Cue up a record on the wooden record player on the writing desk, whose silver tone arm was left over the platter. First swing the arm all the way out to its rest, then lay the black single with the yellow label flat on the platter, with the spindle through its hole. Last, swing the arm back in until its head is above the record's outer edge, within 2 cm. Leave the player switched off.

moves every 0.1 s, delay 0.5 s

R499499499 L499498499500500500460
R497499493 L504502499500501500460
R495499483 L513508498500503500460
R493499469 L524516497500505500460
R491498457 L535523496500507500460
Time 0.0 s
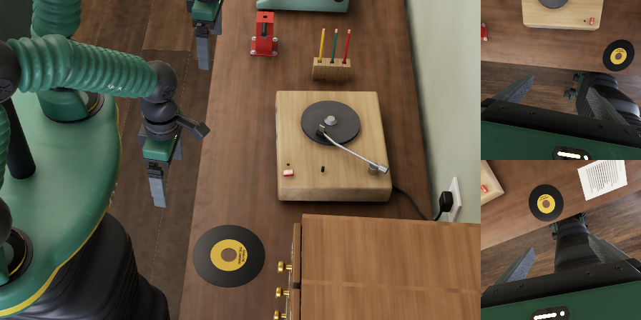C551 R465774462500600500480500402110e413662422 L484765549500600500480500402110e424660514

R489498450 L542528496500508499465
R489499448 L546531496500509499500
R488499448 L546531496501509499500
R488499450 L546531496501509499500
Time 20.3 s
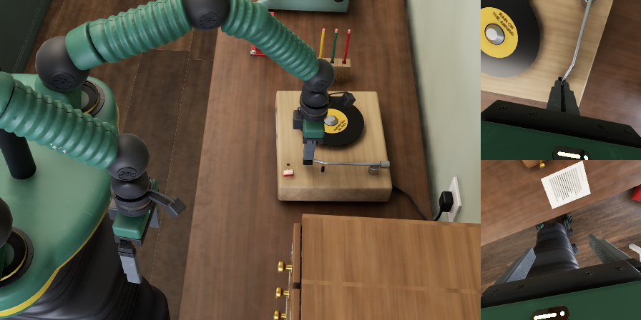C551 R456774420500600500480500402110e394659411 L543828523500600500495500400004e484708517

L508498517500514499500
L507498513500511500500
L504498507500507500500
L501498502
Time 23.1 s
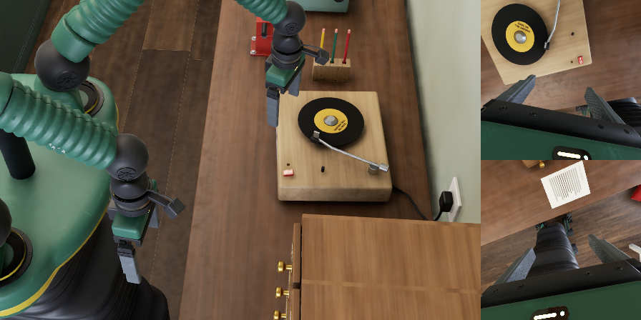C551 R456774420500600500480500402110e394659411 L526798535501600500453501412109e464682524

hold
hold
hold
hold
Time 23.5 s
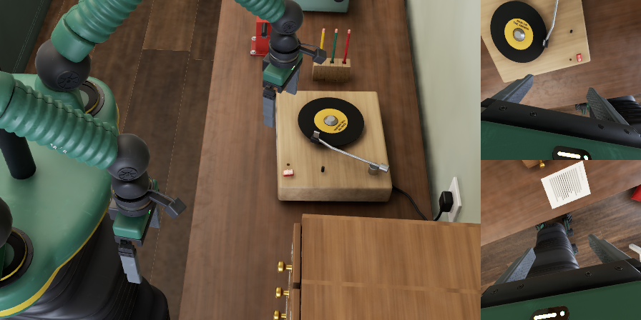C551 R456774420500600500480500402110e394659411 L525798535500600500453500412110e463681524

hold
hold
hold
hold
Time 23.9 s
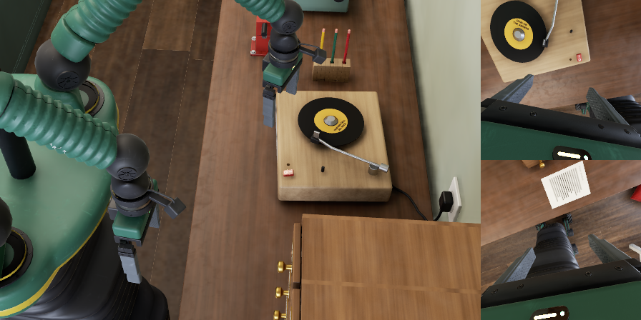C551 R456774420500600500480500402110e394659411 L525798535500600500453500412110e463681524

hold
hold
hold
hold
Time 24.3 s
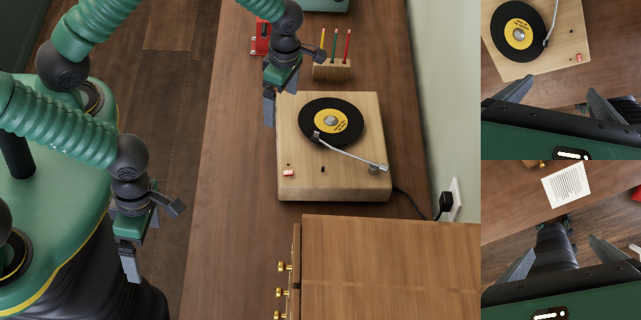C551 R456774420500600500480500402110e394659411 L525798535500600500453500412110e463681524

done
